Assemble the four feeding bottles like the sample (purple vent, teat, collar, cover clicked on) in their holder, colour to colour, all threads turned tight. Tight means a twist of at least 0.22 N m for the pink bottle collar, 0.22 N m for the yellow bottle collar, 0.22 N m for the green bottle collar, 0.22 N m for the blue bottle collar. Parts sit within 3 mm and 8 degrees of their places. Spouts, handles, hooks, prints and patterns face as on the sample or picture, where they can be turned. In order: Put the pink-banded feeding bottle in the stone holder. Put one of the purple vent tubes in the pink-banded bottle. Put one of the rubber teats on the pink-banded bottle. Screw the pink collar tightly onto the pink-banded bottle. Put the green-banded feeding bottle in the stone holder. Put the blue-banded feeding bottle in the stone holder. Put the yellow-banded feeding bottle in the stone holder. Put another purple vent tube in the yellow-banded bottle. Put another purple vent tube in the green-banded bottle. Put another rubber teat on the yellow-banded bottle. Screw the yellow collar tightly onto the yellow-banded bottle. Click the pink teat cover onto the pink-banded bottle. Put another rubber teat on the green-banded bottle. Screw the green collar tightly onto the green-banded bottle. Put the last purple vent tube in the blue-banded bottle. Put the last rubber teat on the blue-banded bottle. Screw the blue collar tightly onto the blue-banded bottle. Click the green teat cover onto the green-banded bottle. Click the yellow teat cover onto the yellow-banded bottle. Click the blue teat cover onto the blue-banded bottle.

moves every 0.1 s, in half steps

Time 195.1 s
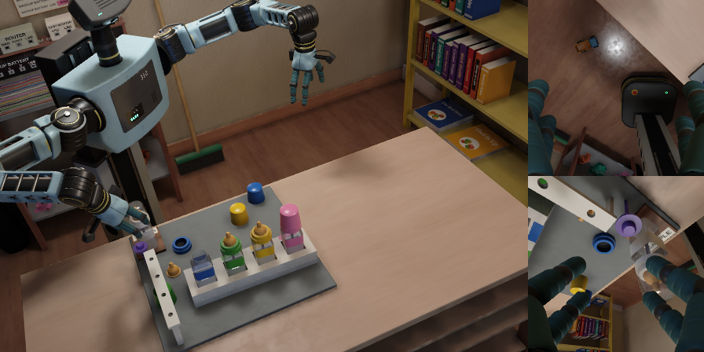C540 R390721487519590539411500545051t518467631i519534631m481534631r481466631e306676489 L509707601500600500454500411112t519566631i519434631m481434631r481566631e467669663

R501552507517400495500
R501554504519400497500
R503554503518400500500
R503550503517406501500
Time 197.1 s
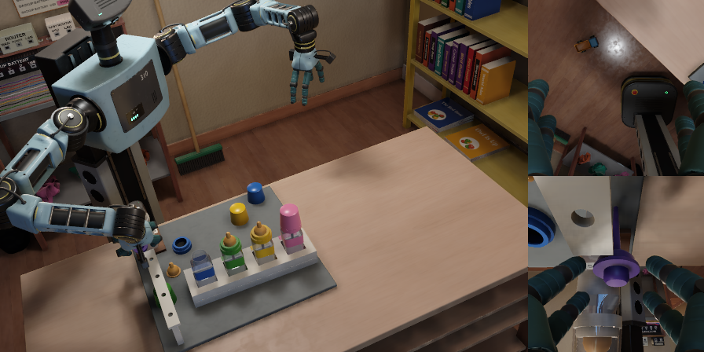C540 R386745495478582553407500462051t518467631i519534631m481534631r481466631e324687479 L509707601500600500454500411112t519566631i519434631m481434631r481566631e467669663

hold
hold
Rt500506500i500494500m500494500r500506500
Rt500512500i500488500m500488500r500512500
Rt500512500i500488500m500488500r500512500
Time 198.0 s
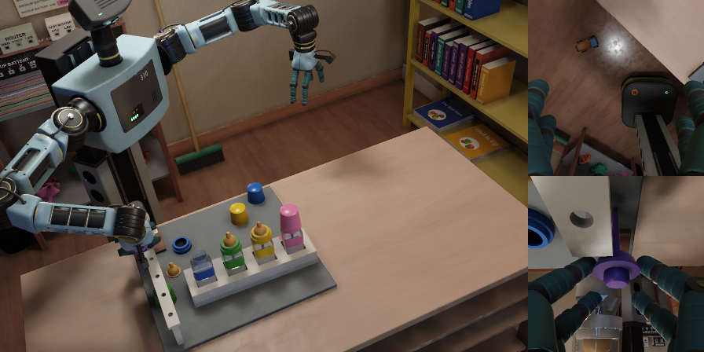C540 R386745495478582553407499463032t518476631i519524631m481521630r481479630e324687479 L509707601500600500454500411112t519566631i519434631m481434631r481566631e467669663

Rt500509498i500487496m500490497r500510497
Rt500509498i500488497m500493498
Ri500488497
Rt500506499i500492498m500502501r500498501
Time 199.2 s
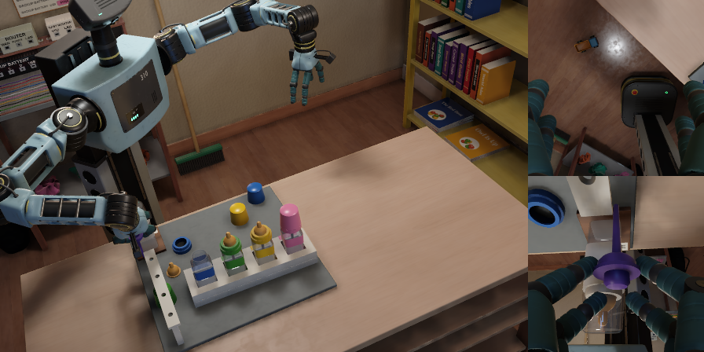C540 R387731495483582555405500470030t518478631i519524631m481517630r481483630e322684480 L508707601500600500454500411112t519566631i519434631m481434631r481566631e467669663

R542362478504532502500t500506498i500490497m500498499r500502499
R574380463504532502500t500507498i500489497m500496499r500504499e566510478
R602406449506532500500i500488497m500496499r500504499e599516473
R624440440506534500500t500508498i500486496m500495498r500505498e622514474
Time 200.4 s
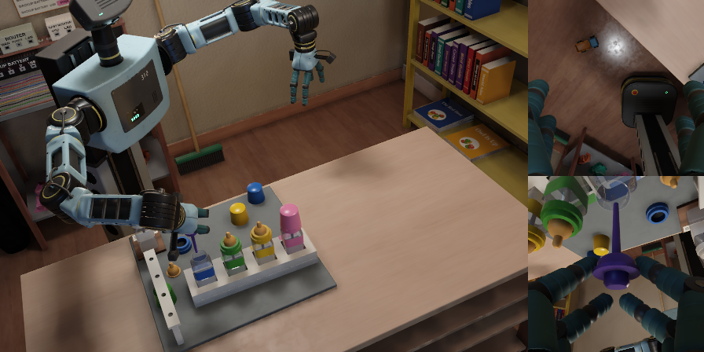C540 R431710472508578562401499513028t518478631i519523631m481511627r481490627e363686478 L509707601500600500454500411112t519566631i519434631m481434631r481566631e467669663

R503500500499502499500t500507498i500488497m500502501r500498501
Rt500504499i500492498m500506502r500494502
Ri500494498m500507502r500493502
hold
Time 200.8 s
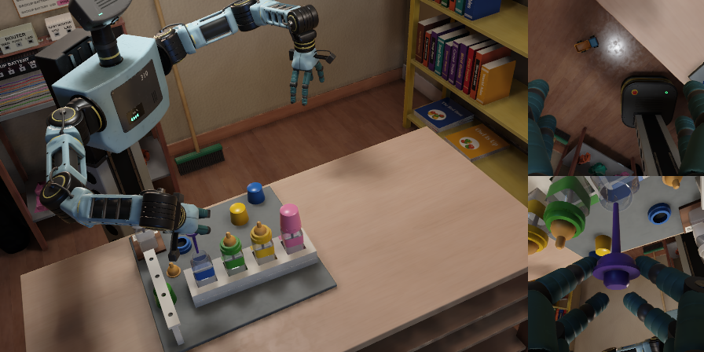C540 R432710472508579561401500514029t518478631i519523631m481516629r481485629e363686478 L509707601500600500454500411112t519566631i519434631m481434631r481566631e467669663

Rt500504499
R499510501i500493499
R499534501501500499500
R499558501504500499500
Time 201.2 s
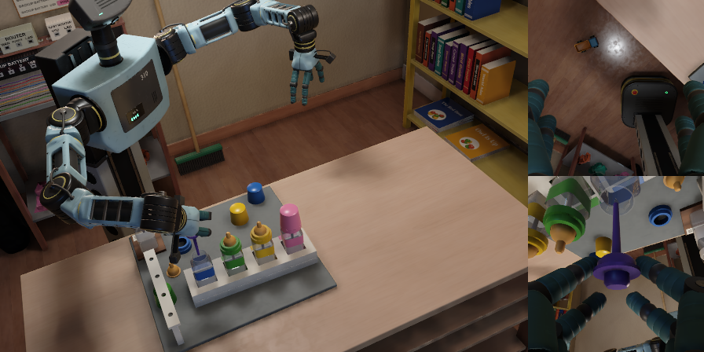C540 R432713472509578562401500514030t518478631i519524631m481517629r481483629e363686478 L509707601500600500454500411112t519566631i519434631m481434631r481566631e467669663

R499576501507500499500
R499576501
R497566503
R497552503
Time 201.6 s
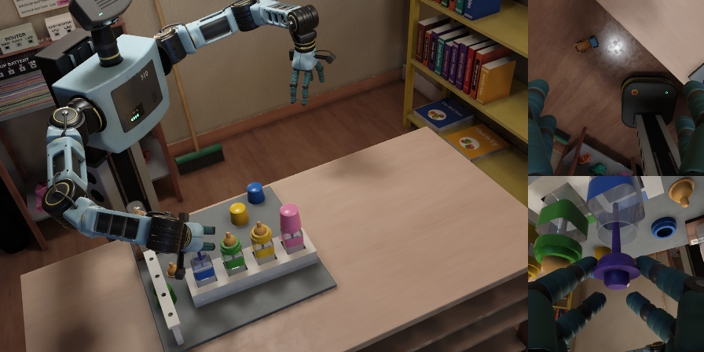C540 R432725472509576564401500514030t518478631i519524631m481517629r481483629e362691478 L509707601500600500454500411112t519566631i519434631m481434631r481566631e467669663

R497538503
R497526503t500502500i500496499
R499514501t500499500i500500499
R499508501t500498500i500502500m500502500r500498500
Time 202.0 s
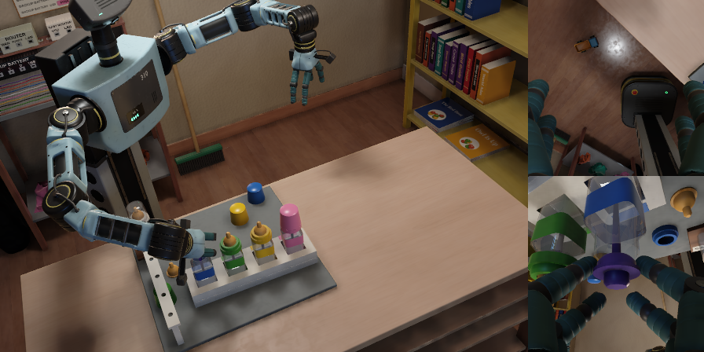C540 R432729472509576564401500514032t518477631i519524631m481517629r481483629e362693478 L509707601500600500454500411112t519566631i519434631m481434631r481566631e467669663

R500506503t500496500i500504500m500505500r500495500
R498506504t500491500i500509500m500511501r500489501
R498506504i500508500m500511501r500489501
R497506503t500495500i500505500m500509501r500491501
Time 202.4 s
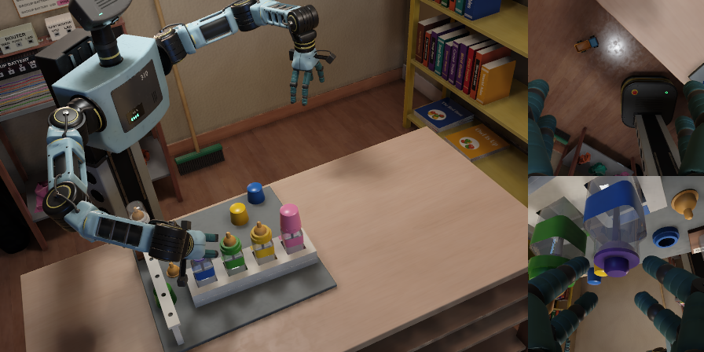C540 R432730472509576564401500514047t518469631i519532631m481527630r481473630e362693478 L509707601500600500454500411112t519566631i519434631m481434631r481566631e467669663

R499506501i500501500m500506501r500494501
R499506501
hold
hold
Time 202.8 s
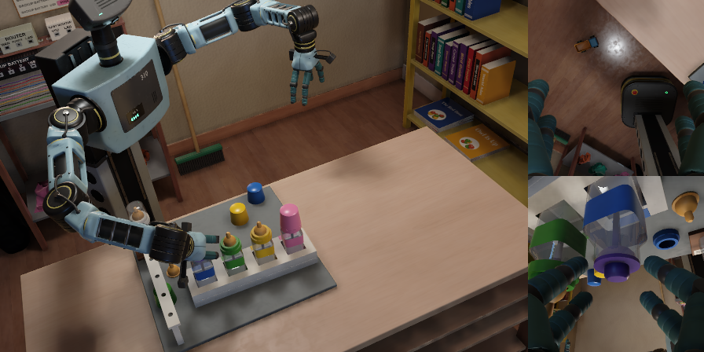C540 R432731472509576564401500514047t518468631i519532631m481531631r481469631e362694478 L509707601500600500454500411112t519566631i519434631m481434631r481566631e467669663

Rr500499500
R497498503
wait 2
R494466505493510501500
R487436512484520503500t500506500i500494500m500494500r500506500
R457430533470540508500t500512500i500488500m500488500r500512500
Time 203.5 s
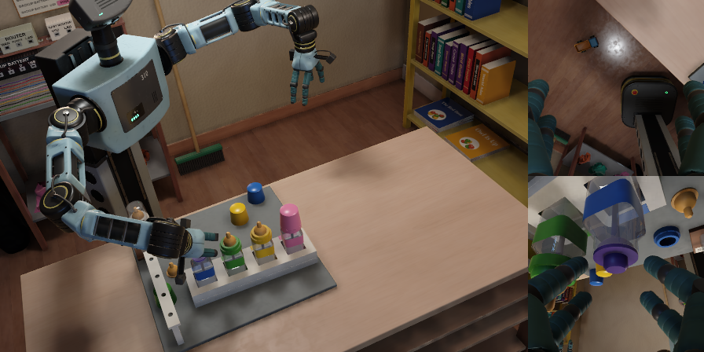C540 R431727472511578561402500518046t518469631i519531631m481530631r481469631e359692477 L509707601500600500454500411112t519566631i519434631m481434631r481566631e467669663

R426450555457556515500t500512500i500488500
R404500573449568521500t500503499i500495499m500495499r500505499
R398552581446574527500t500503500i500497500m500497500r500503500
R412600573449578533500t500503499i500496499m500496499r500503499
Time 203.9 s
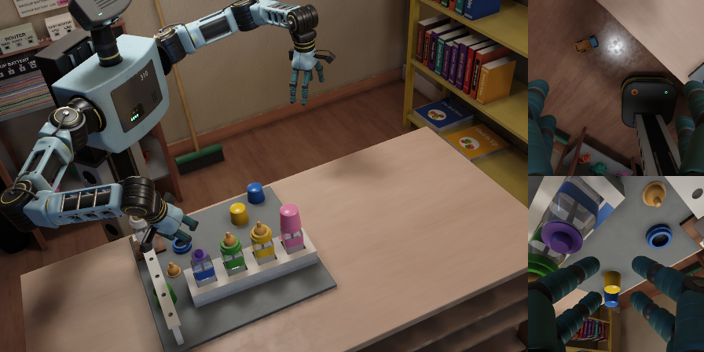C540 R419725480518593533413499549027t518478631i519522631m481521631r481479630e335687476 L508707601500600500454500411112t519566631i519434631m481434631r481566631e467669663

R434628559453576537500t500503500i500498500m500498500r500502500
R458630540461570538500i500495499m500496499r500504499
R476614524468558534500i500500501m500500501r500501501
R488578513479540524500t500502499i500496499m500497499r500503499
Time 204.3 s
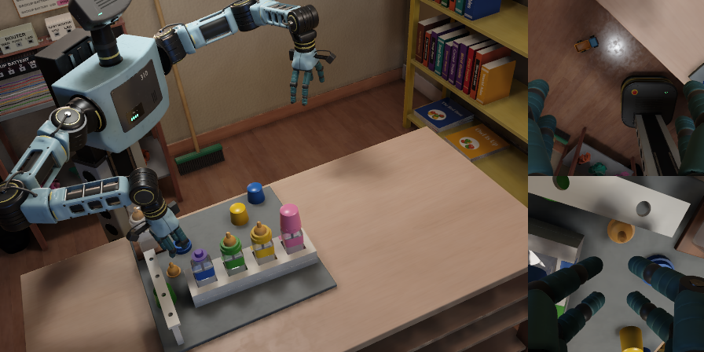C540 R411745487506600506439499579020t518481631i519518631m481518630r481482630e331689477 L509707601500600500454500411112t519566631i519434631m481434631r481566631e467669663

R494542508t500500501i500501501m500501501r500499501
hold
Rt500499501m500502501
Ri500501500
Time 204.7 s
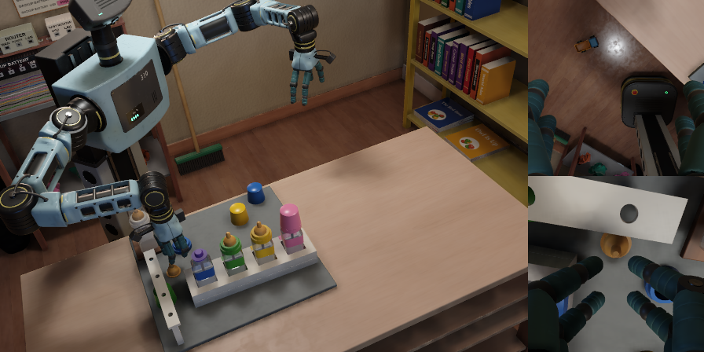C540 R410750488500600500446500584021t518481631i519518631m481518631r481481631e334691477 L508707601500600500454500411112t519566631i519434631m481434631r481566631e467669663

hold
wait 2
R499520501
R499538501t500505500i500495500m500495500r500505500
R499548501
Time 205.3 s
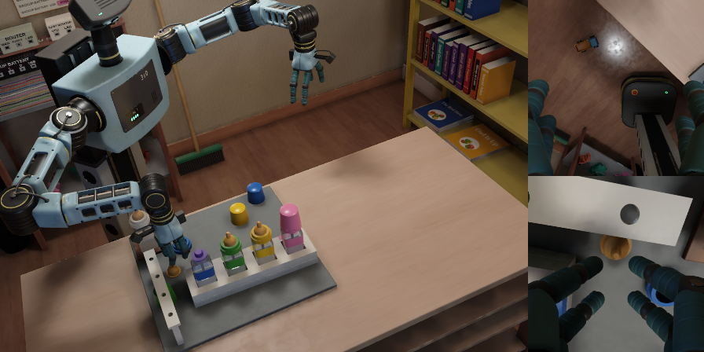C540 R410753488500600500446500584020t518482631i519518631m481518631r481481631e334691477 L508707601500600500454500411112t519566631i519434631m481434631r481566631e467669663

R497544503t500505500i500495500m500495500r500505500
R499528501t500506500i500495500m500495500r500505500
Rt500505500i500495500m500495500r500505500
Rt500506500i500495500m500495500r500505500
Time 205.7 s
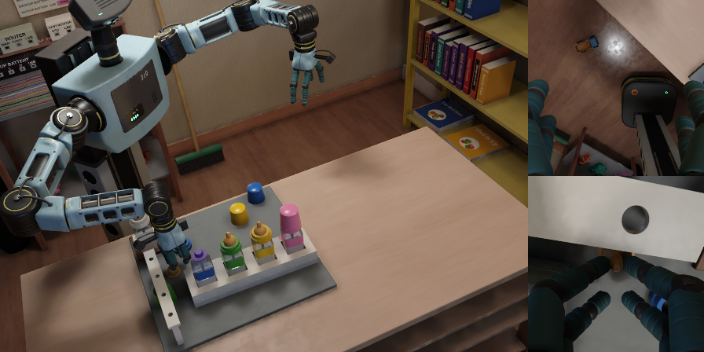C540 R410758488500600500446500584008t518489632i519513631m481512631r481488631e335693477 L509707601500600500454500411112t519566631i519434631m481434631r481566631e467669663

Rt500500499i500500499m500495500r500505500
Ri500500499m500495500r500505500
Rt500499499m500495500r500505500
Rt500503499i500496499m500498499r500502499
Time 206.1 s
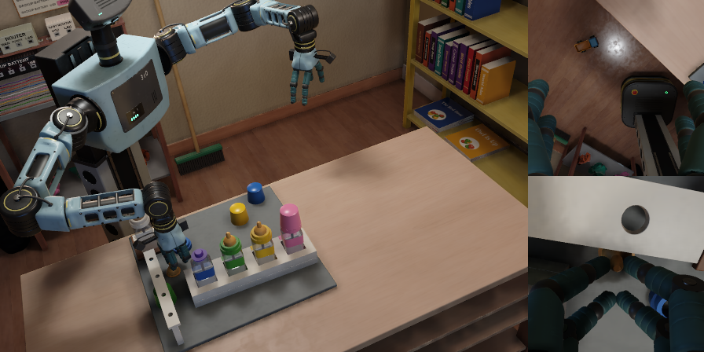C540 R410758488500600500446500584009t518488631i519513631m481507631r481493631e335693477 L509707601500600500454500411112t519566631i519434631m481434631r481566631e467669663

Rt500507498i500491497m500494496r500506496
R499496501t500510497i500487495m500489494r500511494
R499478501i500486494m500489494r500511494
R501452499
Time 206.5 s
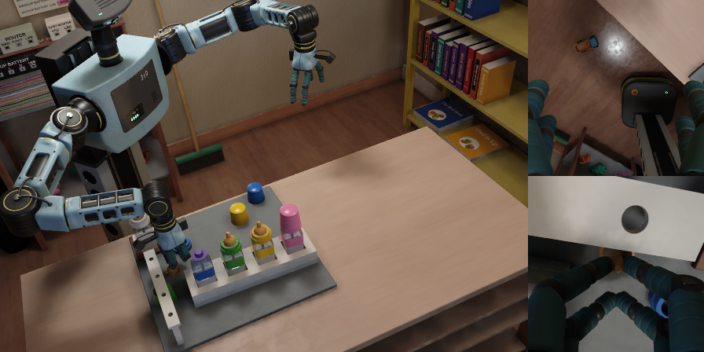C540 R410757488500600500446500584005t518491631i519512631m481506630r481494630e335693477 L509707601500600500454500411112t519566631i519434631m481434631r481566631e467669663

R507420496499500501500
R515396492e516476494
R528380483e534480493
R542372475e551478492
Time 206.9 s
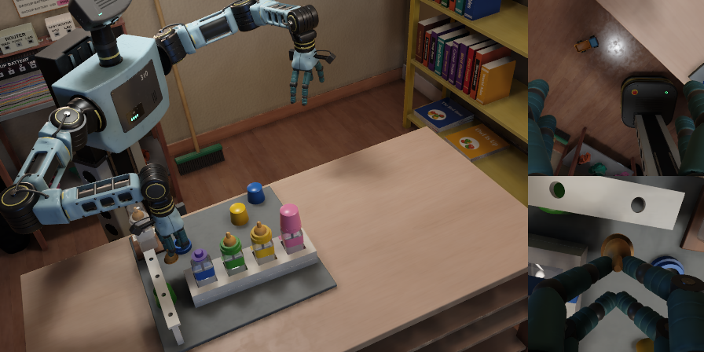C540 R413741486500600500446500584005t518491631i519512631m481506630r481494630e336690476 L508707601500600500454500411112t519566631i519434631m481434631r481566631e467669663

R559374464e573488494
R573380456e591488497
R585394448e603486501
R588414445e609484507
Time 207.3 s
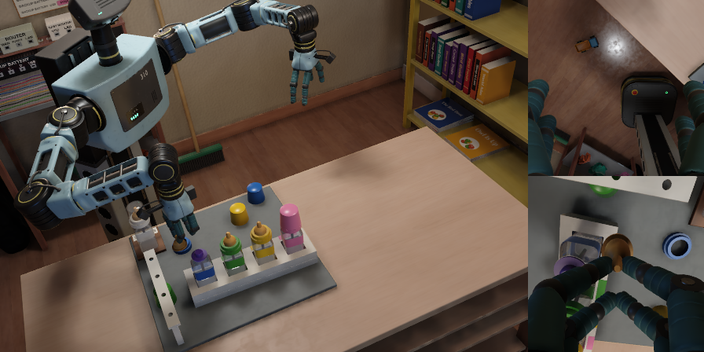C540 R425723478499600500446500584004t518491631i519512630m481506630r481494630e349687476 L509707601500600500454500411112t519566631i519434631m481434631r481566631e467669663

R581450452e593488511
R564484461e572490511
R540504475e545496508
Re525498504
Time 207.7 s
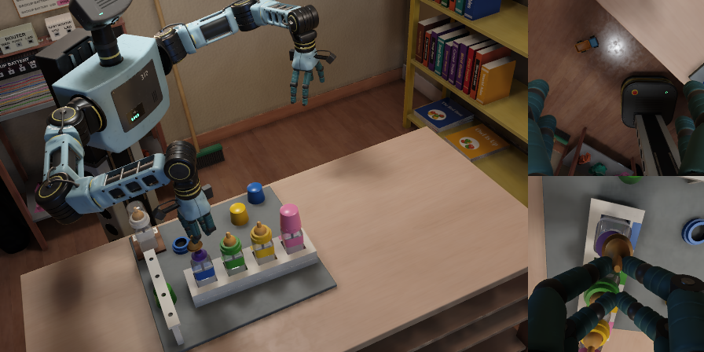C540 R435719472499600500446499584004t518491631i519511630m481506630r481494630e361686477 L509707601500600500454500411112t519566631i519434631m481434631r481566631e467669663

hold
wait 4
R499500501
hold
R499502501
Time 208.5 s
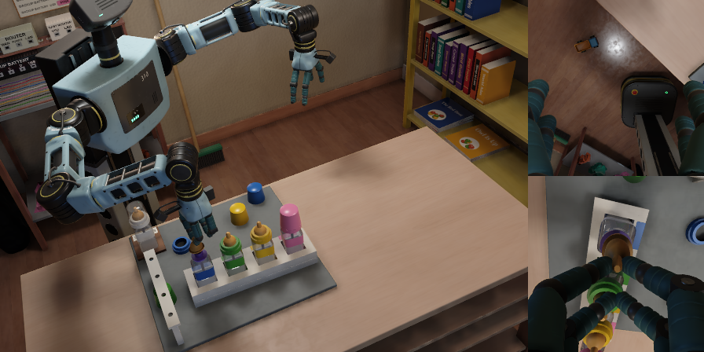C540 R435720472499600500446500584004t518491631i519511630m481506630r481494630e362686477 L509707601500600500454500411112t519566631i519434631m481434631r481566631e467670663

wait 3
R499498501
hold
hold
R499512501499500499500
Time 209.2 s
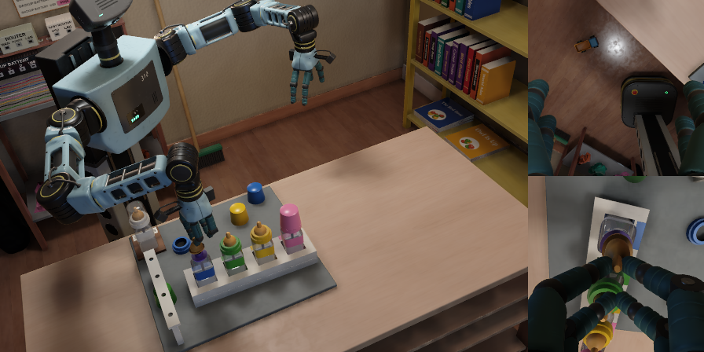C540 R435720472500600500446500584004t518491631i519511630m481506630r481494630e362686477 L509707601500600500454500411112t519566631i519434631m481434631r481566631e467670663

R499526501497500497500
R497532500
R497526500t500506498i500490497m500492497r500507497
R499516501t500502499i500497499m500497499r500503499
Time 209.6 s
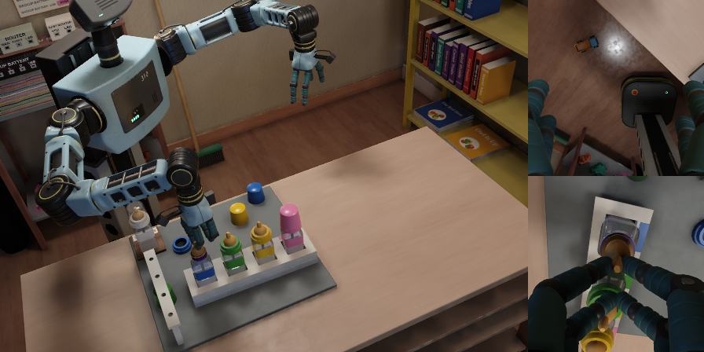C540 R435724471501600498446502584004t518491631i519511630m481506630r481494630e360687477 L509707601500600500454500411112t519566631i519434631m481434631r481566631e467670663

Rt500499500i500501500m500501500r500499500
Rt500497500i500503500m500503500r500497500
Rt500495500i500504500m500505500r500495500
Rt500493500i500507500m500509500r500491500
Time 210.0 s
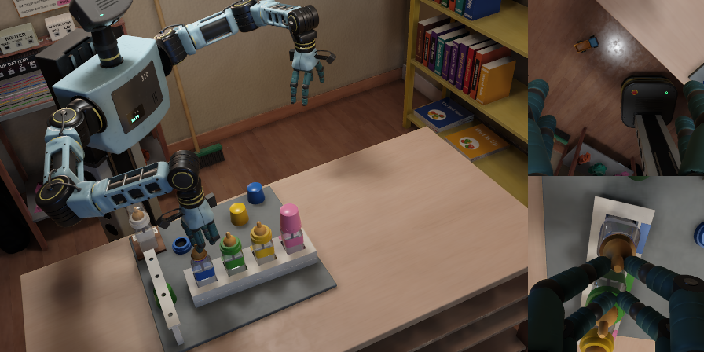C540 R435726471501600499446502584011t518488631i519515631m481509630r481491630e360688477 L509707601500600500454500411112t519566631i519434631m481434631r481566631e467670663

R497498503
Ri500501500m500507501r500494501
Rt500499500
hold
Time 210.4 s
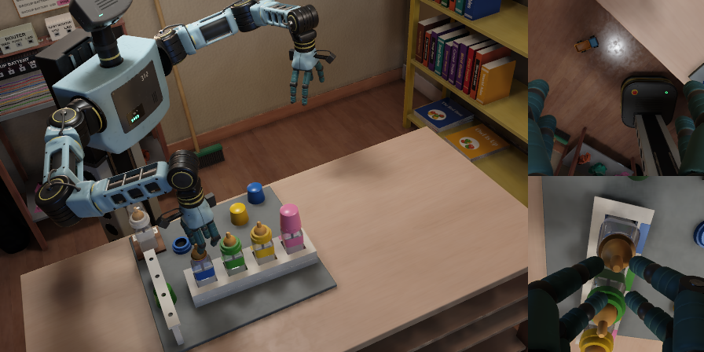C540 R435725472501600498446502584020t518482631i519518631m481517631r481484631e360688477 L509707601500600500454500411112t519566631i519434631m481434631r481566631e467670663

Rm500501500r500499500
Rr500499500
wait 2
R496472504500486500500
R491448511501470499500
R480442529501444499500
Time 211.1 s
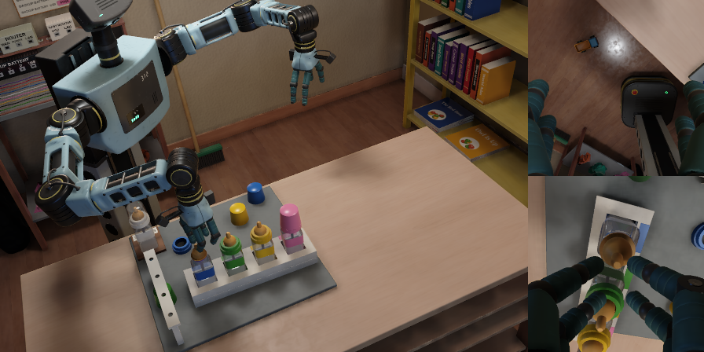C540 R435722472501600499441502581019t518482631i519517631m481517631r481483631e360687477 L509707601500600500454500411112t519566631i519434631m481434631r481566631e467670663

R466458546500424500500t500494500i500506500m500506500r500494500
R456490558500410500500t500482500i500518500m500518500r500482500
R453522564501404501500
R453546564501402501500
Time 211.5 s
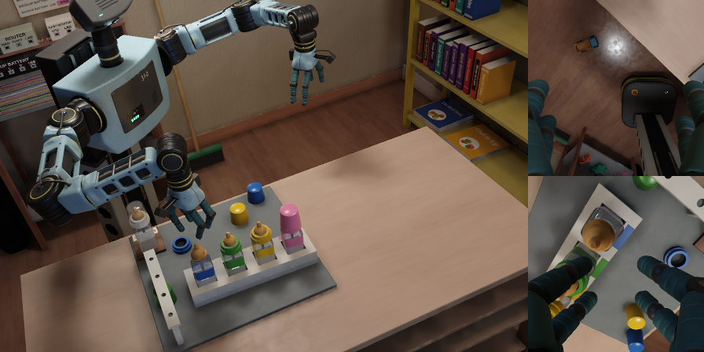C540 R430719480502600499413502548044t518469631i519529631m481529631r481471631e355686476 L509707601500600500454500411112t519566631i519434631m481434631r481566631e467670663

R454560563501400501500
R454566560501400501500t500499500
R456568558501400501500
R456568558501402501500
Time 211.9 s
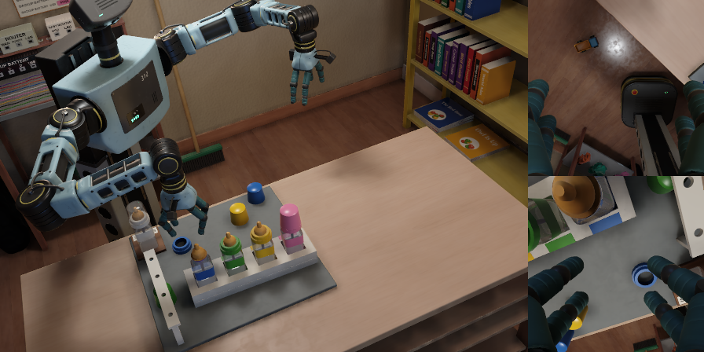C540 R423729489501600500400501496054t518465631i519535631m481535631r481465631e348689476 L509707601500600500454500411112t519566631i519434631m481434631r481566631e467670663

R457568557501402501500
R457568557501402501500
R457570557501400501500
R459570556500400500500
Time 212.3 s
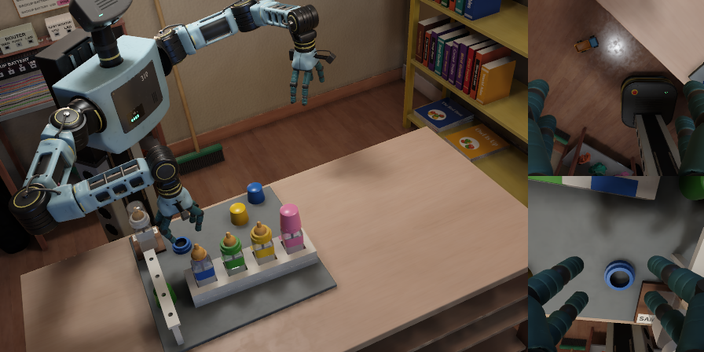C540 R416740498500600500416500445054t518465631i519535631m481535631r481465631e343691476 L509707601500600500454500411112t519566631i519434631m481434631r481566631e467670663

R460572554500400500500
R465572548500404500500
R469570541500412500500e489510502
R480550529500438500500
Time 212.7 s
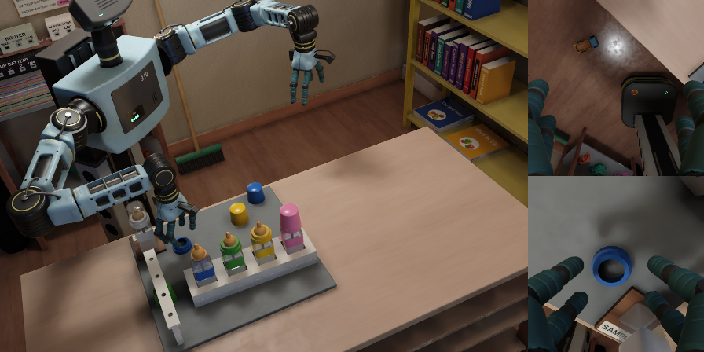C540 R411751505500600500455500411054t518465631i519535631m481535631r481465631e340694476 L509707601500600500454500411112t519566631i519434631m481434631r481566631e467670663

R488528516
hold
hold
hold
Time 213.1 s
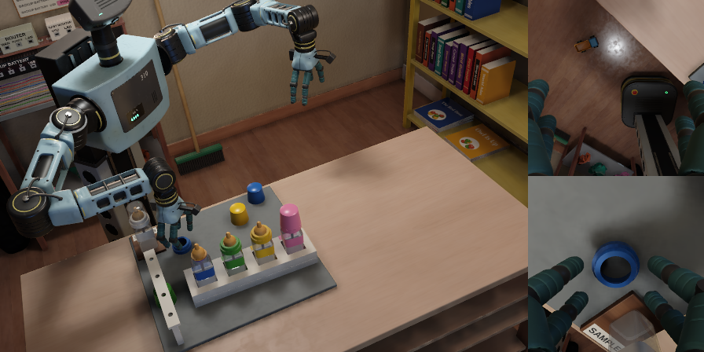C540 R410755507500600500469500405054t518465631i519535631m481535631r481465631e340694477 L509707601500600500454500411112t519566631i519434631m481434631r481566631e467669663

hold
R499522501500498500500
R499542501t500505500i500495500m500495500r500505500
R499552501
R500546500t500505500i500495500m500495500r500505500
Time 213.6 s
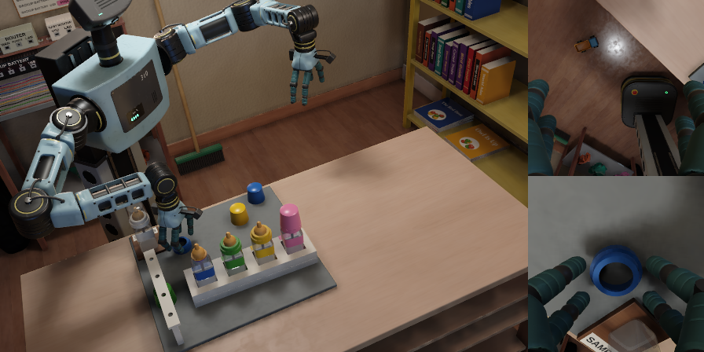C540 R410760507500600500470500405048t518468631i519532631m481532631r481468631e340695477 L509707601500600500454500411112t519566631i519434631m481434631r481566631e467669663

R499532501t500505500i500495500m500495500r500505500
R499516501t500505500i500495500m500495500r500505500
Rt500505500i500495500m500495500r500505500
Rt501500500i500500501m500500499r500502500
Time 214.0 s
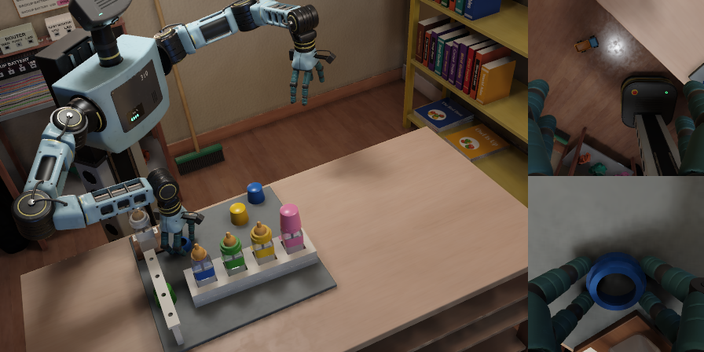C540 R410764508500600500470500405040t518472631i519528631m481529631r481472631e340697477 L509707601500600500454500411112t519566631i519434631m481434631r481566631e467669663

Rt500505499i500493499m500492499r500507499
Rt500510497i500485496m500484496r500515496
Rt500514496i500479494m500479494r500521494
Ri500480494
R497498500
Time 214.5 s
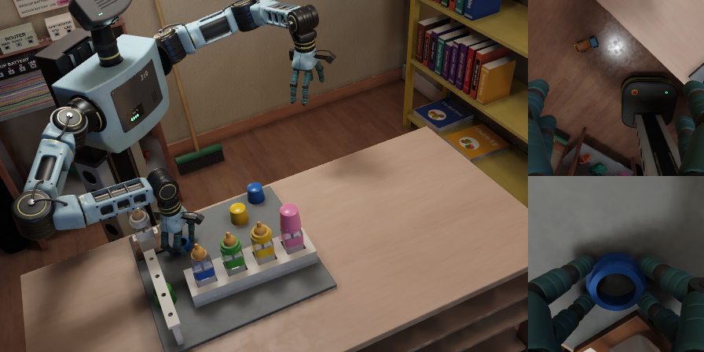C540 R410764507500600500470500405036t519474630i519527631m481527631r481474631e340697477 L509707601500600500454500411112t519566631i519434631m481434631r481566631e467669663

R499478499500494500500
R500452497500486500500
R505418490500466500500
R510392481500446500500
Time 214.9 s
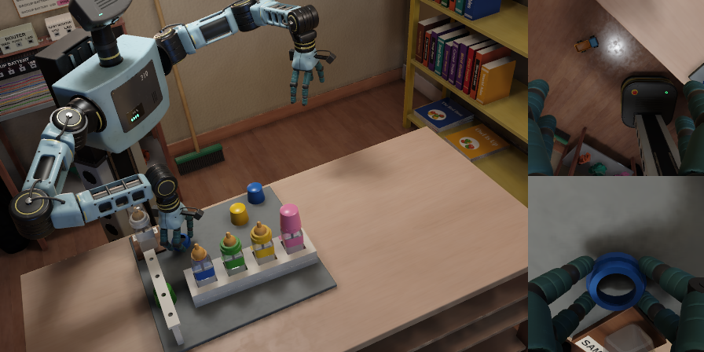C540 R410758507500600500476500403036t519474630i519527631m481527631r481474631e340695477 L509707601500600500454500411112t519566631i519434631m481434631r481566631e467669663

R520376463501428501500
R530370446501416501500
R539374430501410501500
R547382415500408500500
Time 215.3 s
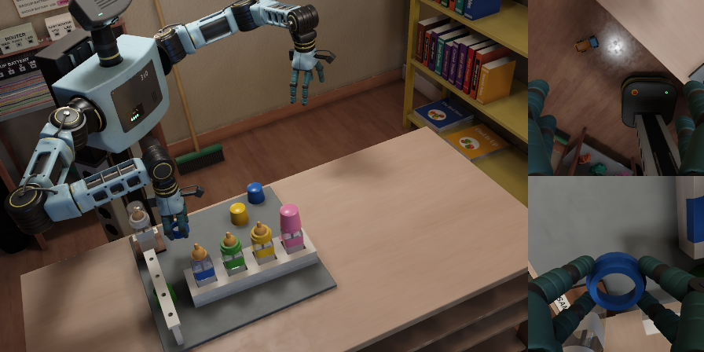C540 R414739499500600500518500402036t520475630i519526631m481526631r481474631e342690476 L509707601500600500454500411112t519566631i519434631m481434631r481566631e467669663

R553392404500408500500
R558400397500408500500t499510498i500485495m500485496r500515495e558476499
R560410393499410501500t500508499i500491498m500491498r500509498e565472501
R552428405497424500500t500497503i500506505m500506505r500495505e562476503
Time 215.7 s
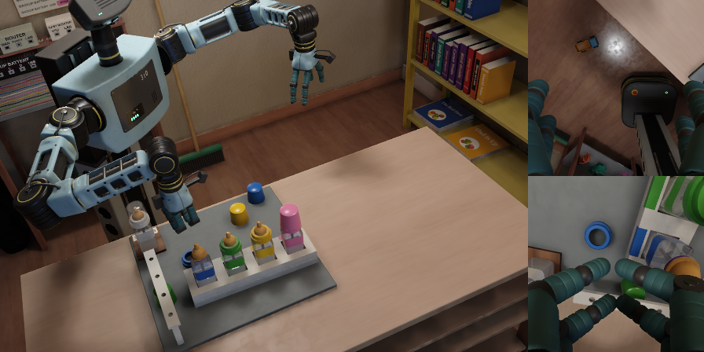C540 R423723484499600501562501422000t519489627i519506625m481507626r481494626e350687476 L509707601500600500454500411112t519566631i519434631m481434631r481566631e467669663

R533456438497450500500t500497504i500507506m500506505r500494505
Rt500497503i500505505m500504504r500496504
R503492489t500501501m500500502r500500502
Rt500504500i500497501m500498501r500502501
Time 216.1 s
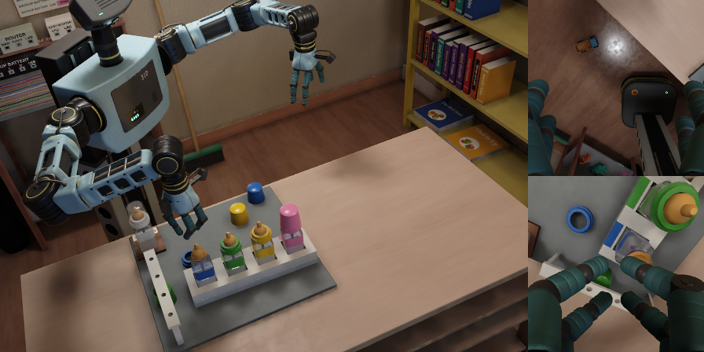C540 R427717476499600500578501437009t519486631i519511631m481512630r481489631e354685476 L509707601500600500454500411112t519566631i519434631m481434631r481566631e467669663

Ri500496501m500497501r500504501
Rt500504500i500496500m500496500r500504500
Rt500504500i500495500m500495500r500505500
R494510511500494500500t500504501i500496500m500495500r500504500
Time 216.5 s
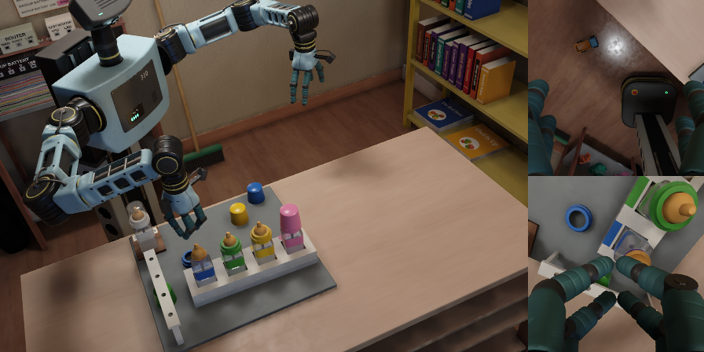C540 R428717475499600499578500437000t519491631i519507631m481508631r481493631e354685476 L509707601500600500454500411112t519566631i519434631m481434631r481566631e467669663

R484536527500484500500t500504500m500496500
R472568549500470500500t500489500i500513500m500512500r500487500
R462598569501456499500t500477499i500525499m500524499r500475499
R457620578501446499500t500473500i500528499m500527499r500472499
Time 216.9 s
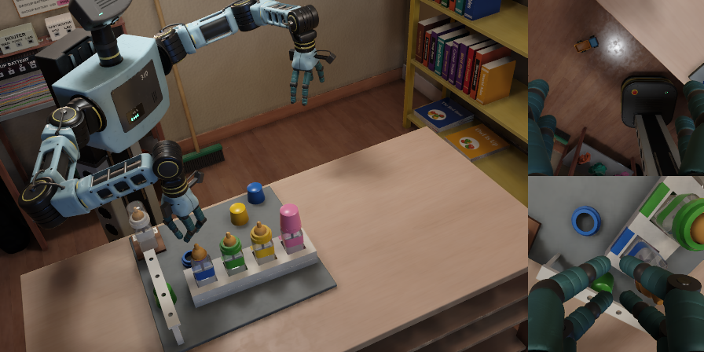C540 R425726481499600499585500448016t519483631i519515632m481515632r481485632e350687476 L509707601500600500454500411112t519566631i519434631m481434631r481566631e467669663

R457636578501442499500r500480499
R464638567503444500500
R473628548503450500500i500504500
R483600532503460500500m500502500
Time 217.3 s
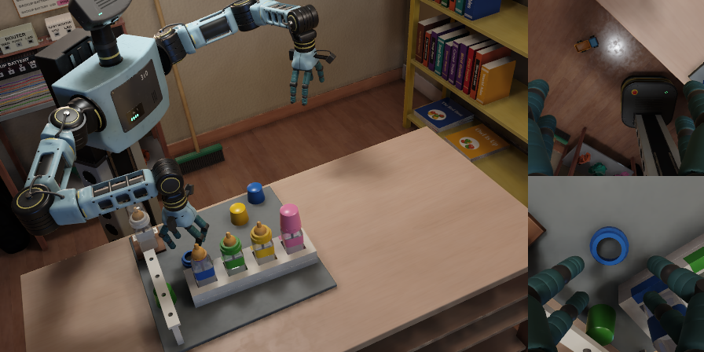C540 R419747492500600499597500476054t519465631i519535631m481534631r481465631e344692476 L508707601500600500454500411112t519566631i519434631m481434631r481566631e467669663

R489562518
hold
R496510504
hold
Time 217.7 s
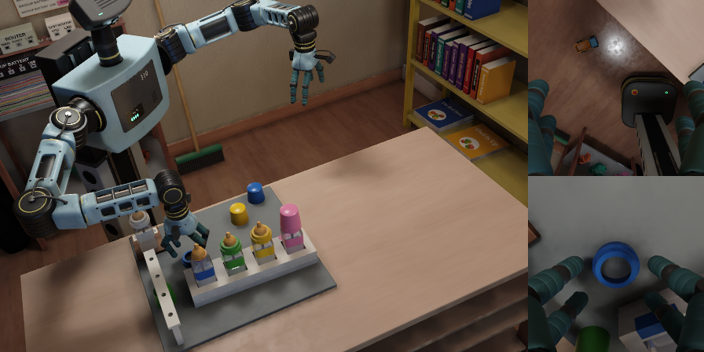C540 R418755494500600500599500486054t519465631i519535631m481535631r481465631e343694476 L509707601500600500454500411112t519566631i519434631m481434631r481566631e467669663

hold
hold
R500522500
R500542500t500505500i500495500m500495500r500505500
R499552501
